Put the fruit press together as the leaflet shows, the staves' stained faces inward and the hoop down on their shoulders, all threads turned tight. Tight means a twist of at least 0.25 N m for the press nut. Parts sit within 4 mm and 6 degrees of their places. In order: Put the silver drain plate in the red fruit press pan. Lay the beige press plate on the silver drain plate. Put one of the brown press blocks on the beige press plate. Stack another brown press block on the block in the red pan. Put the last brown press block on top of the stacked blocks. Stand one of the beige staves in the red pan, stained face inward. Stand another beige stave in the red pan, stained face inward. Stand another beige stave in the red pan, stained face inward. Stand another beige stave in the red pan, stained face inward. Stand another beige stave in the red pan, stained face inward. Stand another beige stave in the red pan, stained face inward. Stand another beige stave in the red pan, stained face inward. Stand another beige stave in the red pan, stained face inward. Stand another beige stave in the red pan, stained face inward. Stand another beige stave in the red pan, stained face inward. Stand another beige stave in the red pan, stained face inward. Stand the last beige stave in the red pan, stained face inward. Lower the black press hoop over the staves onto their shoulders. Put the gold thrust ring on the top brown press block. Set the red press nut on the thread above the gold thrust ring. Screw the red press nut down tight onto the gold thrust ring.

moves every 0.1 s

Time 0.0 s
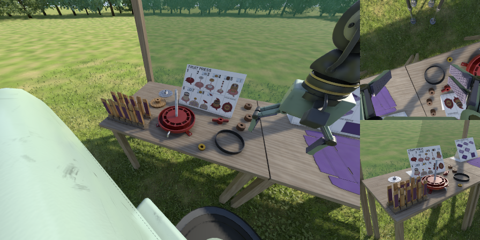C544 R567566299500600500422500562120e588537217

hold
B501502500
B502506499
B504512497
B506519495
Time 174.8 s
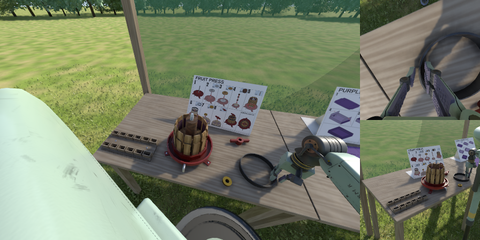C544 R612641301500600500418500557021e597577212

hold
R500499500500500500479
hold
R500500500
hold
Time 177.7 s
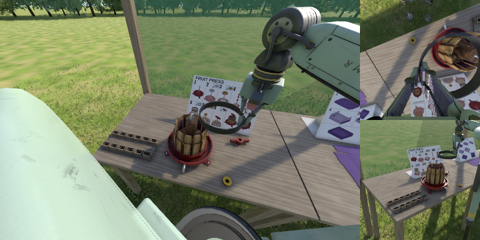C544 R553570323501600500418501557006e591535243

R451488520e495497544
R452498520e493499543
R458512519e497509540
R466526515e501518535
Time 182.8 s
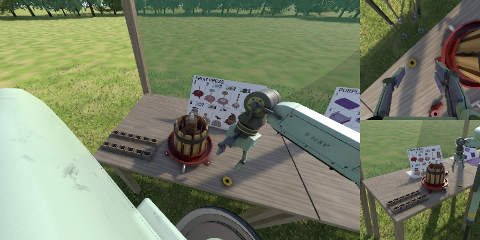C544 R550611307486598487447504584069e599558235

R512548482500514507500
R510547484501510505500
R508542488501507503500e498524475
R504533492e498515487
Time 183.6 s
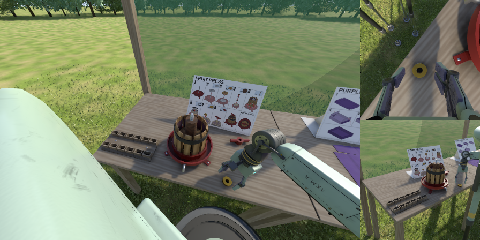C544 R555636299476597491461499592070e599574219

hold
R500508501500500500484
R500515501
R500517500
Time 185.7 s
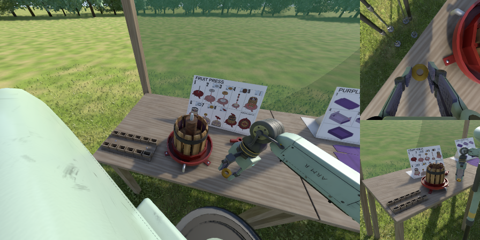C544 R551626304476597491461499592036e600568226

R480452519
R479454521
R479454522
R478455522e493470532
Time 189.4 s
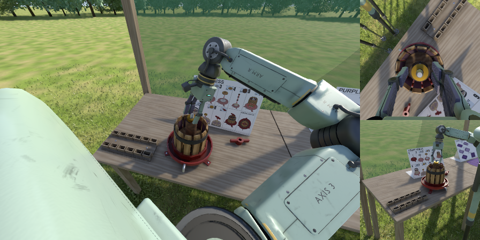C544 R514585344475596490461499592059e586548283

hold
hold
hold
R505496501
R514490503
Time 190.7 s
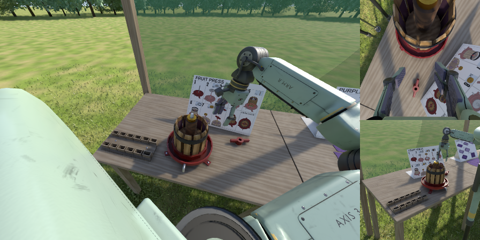C544 R551594350485599497478500598068e594552269

R546535506501508494500
R546538505501509493500
R543539505501509493500
R541540505501508493500
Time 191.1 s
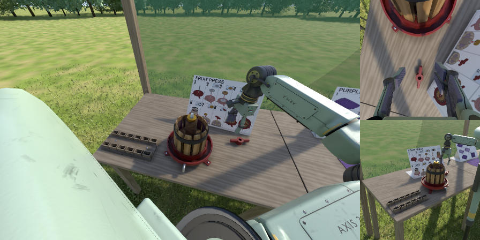C544 R568608352492600499489500599068e597558265

R539541505501507494500
R538544504501506495500
R530540502500504497500
R520533502
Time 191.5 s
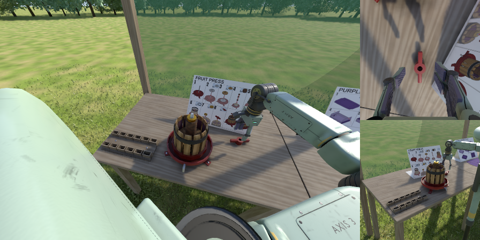C544 R585627353499600500499500600068e598565264

R510521501
R504510501
R501502500501500499500
hold
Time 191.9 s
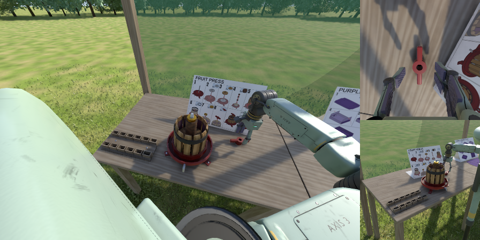C544 R588633354500600500499500600068e599568264

hold
R500507500500502500484
R500515500
R500519500500502500500
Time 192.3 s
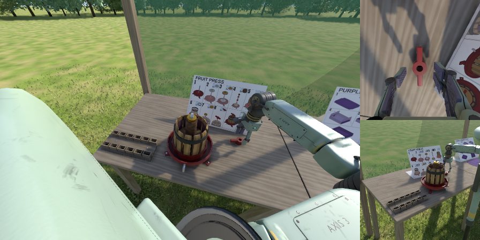C544 R588635354500600500501500600060e599569264

R500517500
R500513500
R499511500
hold
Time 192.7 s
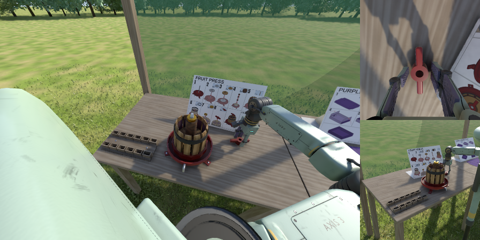C544 R588641354500600500502500600052e599572264

R500502500
hold
hold
R500500500500500500478
hold
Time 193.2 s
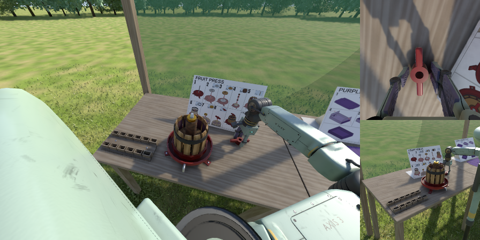C544 R588642354500600500502500600048e599573264

hold
hold
hold
hold
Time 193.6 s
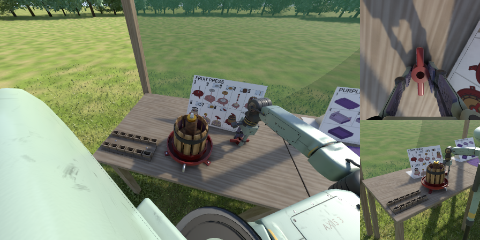C544 R588642354500600500502500600036e599572264

R499492500
R495479499
R488465498
R477455497
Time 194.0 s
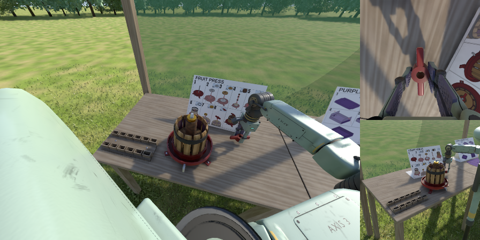C544 R585635353500600501502499600036e599569263

R470451496
R465450496
R464452496
R463452496
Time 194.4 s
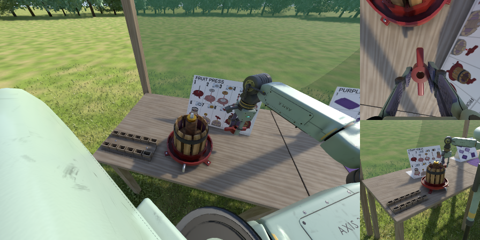C544 R570612351501600501501499600036e597558264

R463454495
R462454495
R460455495
R460456495
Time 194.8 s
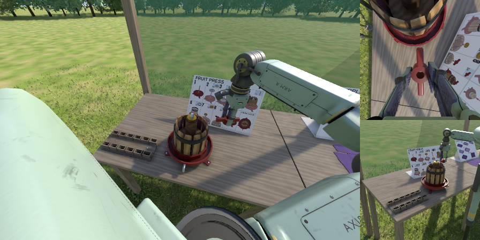C544 R557596349500600501502499600036e593547267

R458457495
R457459494
R453461494e485484518
R452465494e486492523
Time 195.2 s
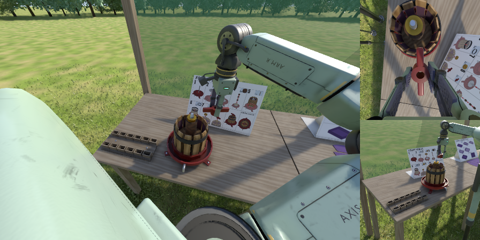C544 R536578347500600501502499600036e586538273

R450473494
R449483494
R454494494e486500525
R467506496e494512523
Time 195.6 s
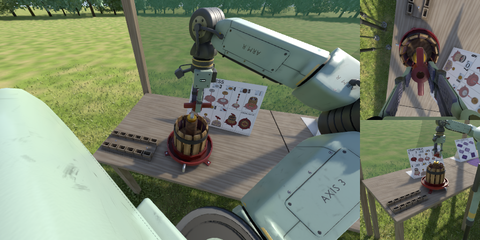C544 R517572344501600500501499600036e580535283

R482511498
hold
hold
R500499500
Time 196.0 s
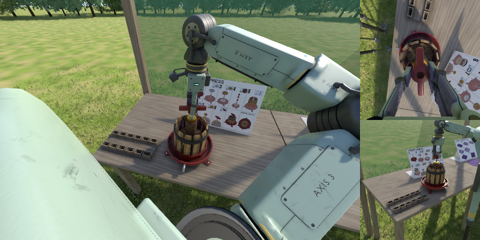C544 R514575344500600500502500600036e579538286

hold
R500502500
R501505500501500501500
R501508500
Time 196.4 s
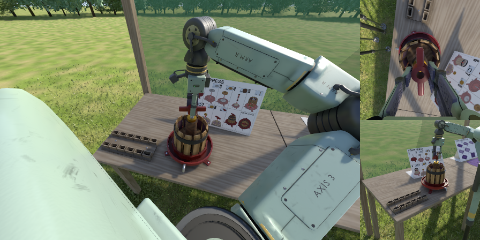C544 R514576344499600501502499600036e579538286

R501508500
R500507500500506500500
R500503500500517500500
R500502502501530500500e500497498
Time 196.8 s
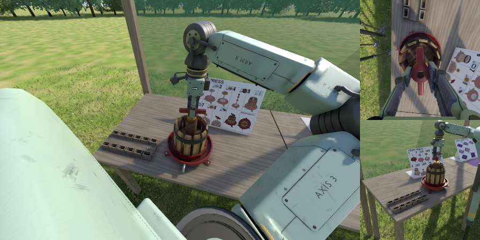C544 R514578344499600501511499599036e580538285

R500502502501540500500e500500500
R500502502501545500500e501505503
R500502502501548500500e500500500
R500502502500548500500e500501501
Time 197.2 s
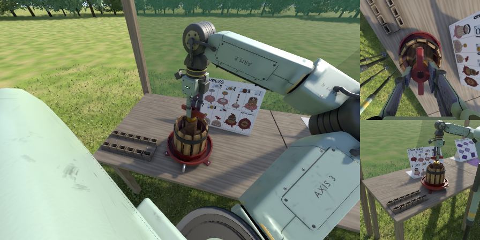C544 R514578344500600501572499570036e580539286

R500502502500548500500e499497499
R500502502500548500500e500501501
R501502502501548500500e499498499
R501502502501548500500e500501501
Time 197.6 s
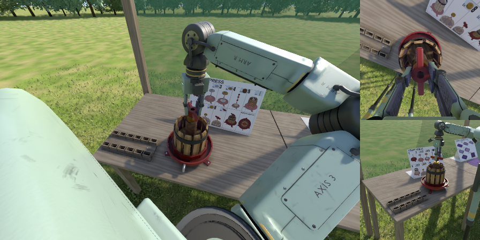C544 R514578344500600501599500511036e580538286

R501502502500548500500e499497499
R501502502500545500500e499502503
R501502502500538500500e499501501
R501502502500526499500
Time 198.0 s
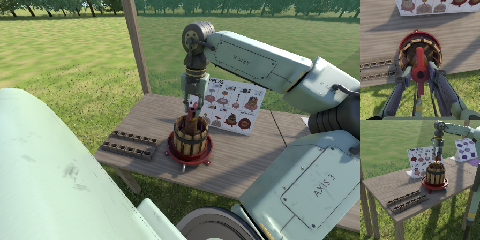C544 R514578344501600500591500459036e579538286

R501502502500513499500
hold
R501502501501501500500
hold
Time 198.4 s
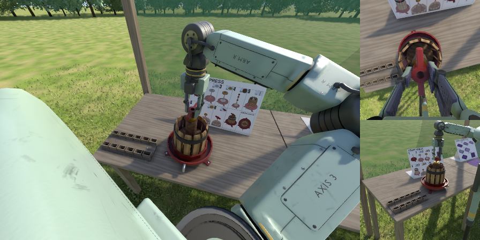C544 R514578344501600500586499449036e579537285

hold
R501502502500500500540
R501501502500500500540
R503501504500500501540
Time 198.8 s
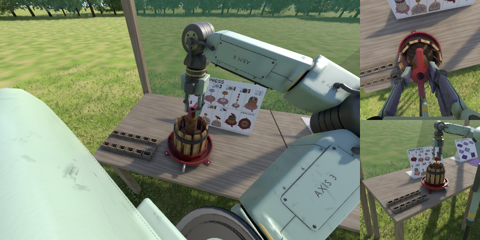C544 R514578345501600500586499449043e579537285

R505499505500500501540
R510500507500500501540
R514502509500500500540
R519504507500500500537
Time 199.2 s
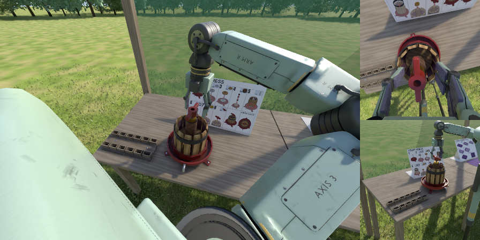C544 R519579348500600500586500449076e580538285

R522503503
R523501498
R523500494500499500500
R527500491500492500500
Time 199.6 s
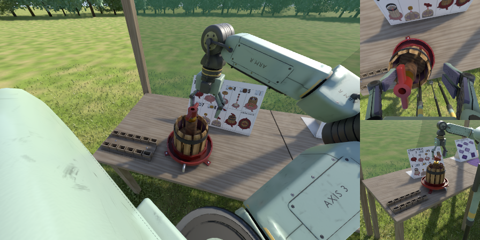C544 R528579347499600500587501450100e584540280

R532501488500485500500
R527501480500480500500
R515501474500479500500
R497501474500479499500e509512490
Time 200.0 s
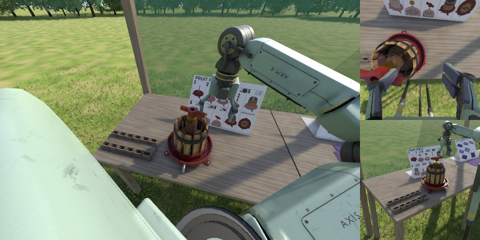C544 R537580338499600500597501476100e590546272

R482501479500479499500
R470501492500480500500
R464501505499480500500
R465501521499480500500
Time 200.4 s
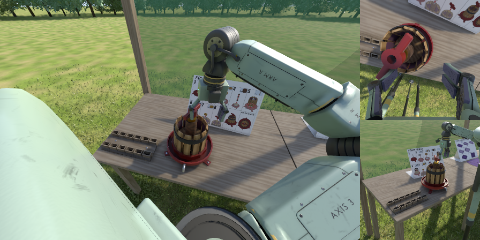C544 R525580337500600500600500504100e589548277

R470500534500479500500
R484501543500479500500e479497534
R499501546500480500500e482494524
R514501543501480500500e489500516
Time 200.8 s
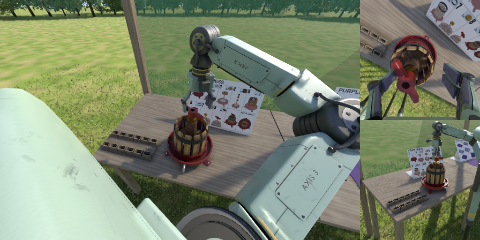C544 R520581354500600499594500534100e580547291

R524501533501480501500e497508509
R531501518501480501500e506507496
R532500503501480500500e511497483
R524500486501480500500e514496477
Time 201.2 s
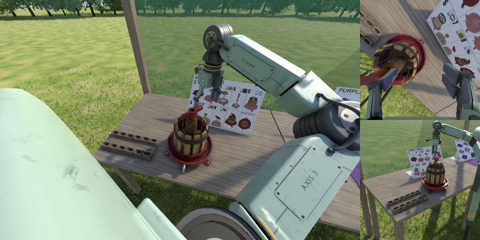C544 R532581359499600500581501559100e581548291

R513500476501479500500
R497501471501479500500
R481501473500480500500
R466501480499480499500
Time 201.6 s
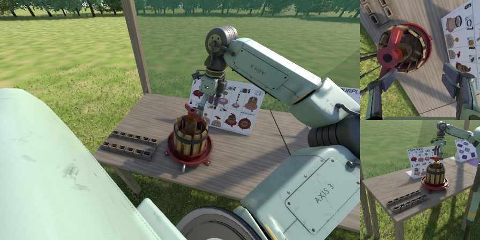C544 R530581350499600501563500578100e586549284

R457501492499480500500
R454500508500479500500
R459501521500480500500
R468501533500479500500
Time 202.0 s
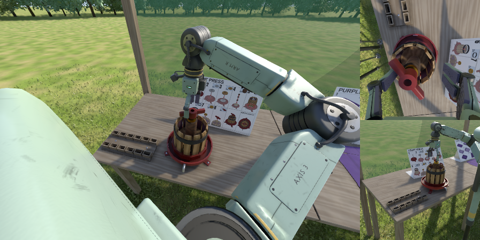C544 R511581353500600500534500594100e578548295

R483501539500480500500
R499501538500480501500e482497517
R512501531501480501500e492494505
R523500517501480500500
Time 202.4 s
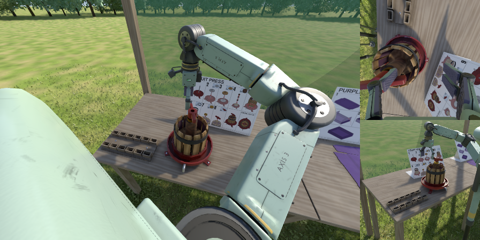C544 R512582367499600500505500600100e570548304

R527500502501480500500
R525501485501480500500e520504481
R516501472501480500500e521494473
R501500463500479500500e518492475
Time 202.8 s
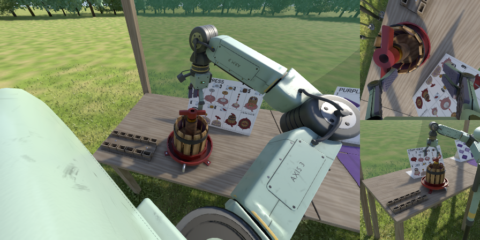C544 R520582360500600501477499597100e577548297

R487501461499480500500
R472501467499480500500
R461501475500480500500
R454500489500479500500
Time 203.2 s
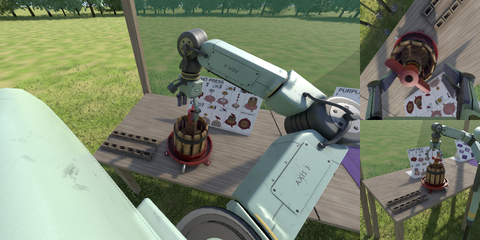C544 R510583348500600501453499588100e578548295

R455500503499479500500
R464501517499480500500
R476501526500480501500
R493501529500480501500
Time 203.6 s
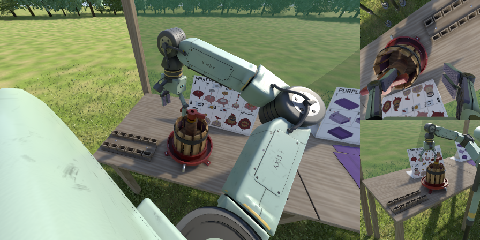C544 R495583355500600500427500568100e568549306

R509501526500480500500e494501505
R523501516501480500500e507495491
R531500502501479500500e518499484
R531500484500479500500e525506480
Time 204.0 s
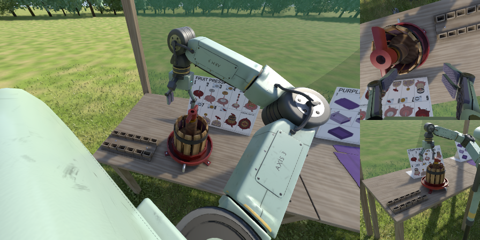C544 R504583359500600500410499544100e569549305

R527501471500480500500e528501472
R516501460500480500500e525493468
R503500454500480500500e519495474
R486501455500479500500
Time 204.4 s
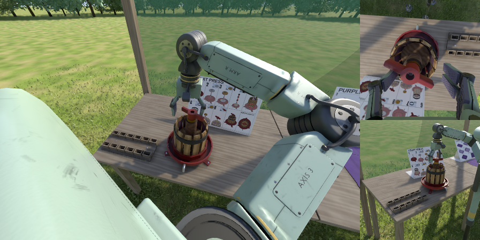C544 R509583342499600501401499516100e579548293

R477501463499481500500
R481501479499488500500
R491500491
hold
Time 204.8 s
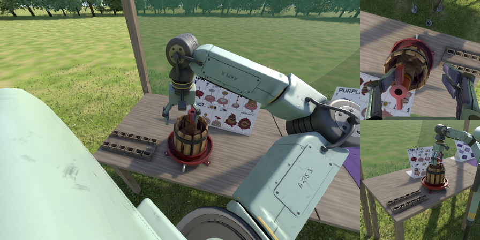C544 R503583335500600501400500501100e579549294

hold
R508499503499500500460
R516498507500500500460
R523497514500501500460e507499490
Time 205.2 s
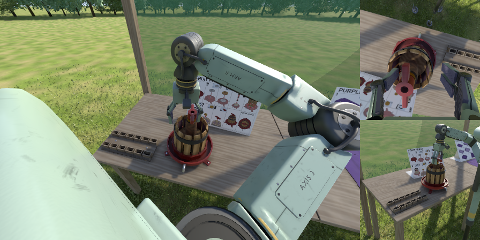C544 R507583337499600500400499501091e581550293

R523497519500501500460e504488487
R519497519500500499460e501487490
R514497516500500500460
R508499510500500500460
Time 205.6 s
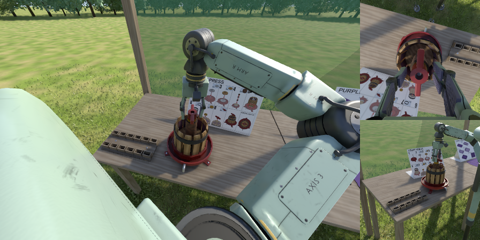C544 R514582344499600500400499502056e582546289

hold
hold
R499500499501502500500
R501500499500512500500
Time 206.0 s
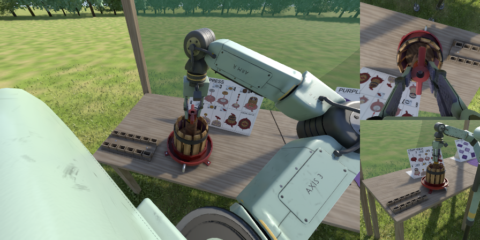C544 R514582344499600500400499504036e582547289

R500500499500523500500
R500500499500535499493e498489495
R500500499500544499504
R500500499499548500500
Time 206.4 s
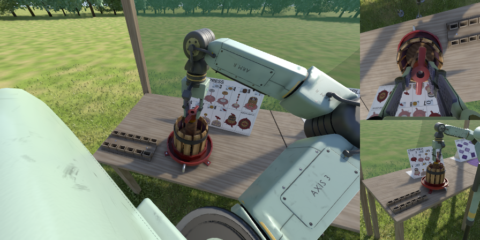C544 R514582344500600501415499553036e581543287

R500500500499548500500e497485492
R500500500500548500500e499498499
R500500500500549500500e499499500
R499500500500548500500e500502502
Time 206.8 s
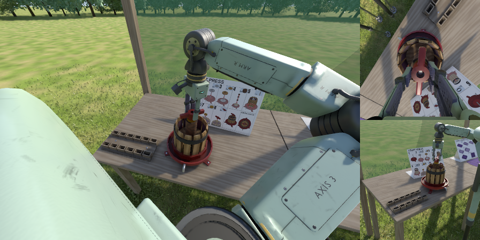C544 R514582344499600500467500594036e581539285

R499500500500548500500e499498500
R499500500500548500500e499501502
R499500501500546500500e499499500
R499500501500538500500e500502502
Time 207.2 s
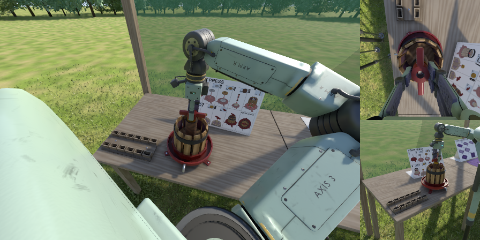C544 R514582344500600500531500595036e581539285

R500500501500526500500e501506504
R501500500500514500500
hold
hold
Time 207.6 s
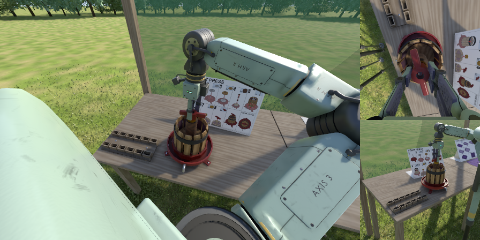C544 R514582344499600500547500588035e581541286

R502500500500508500500
R502499500500516500500
R502499499500520499500e498493496
R502500499499519499500e499498500
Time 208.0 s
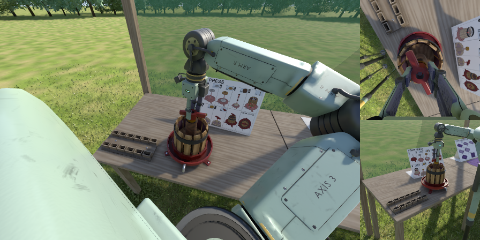C544 R514582344499600501561500579036e581539285

R502500499499512499500
hold
hold
R502500498500503500527
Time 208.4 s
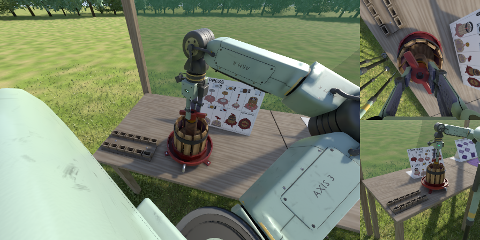C544 R514582344499600501568500574037e580539285

hold
hold
R500500500
hold
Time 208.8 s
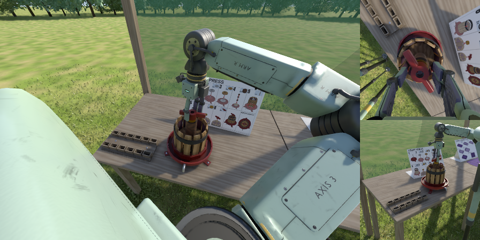C544 R514582344499600500570500572063e581539285

hold
R500498500
R500488500
R502478499
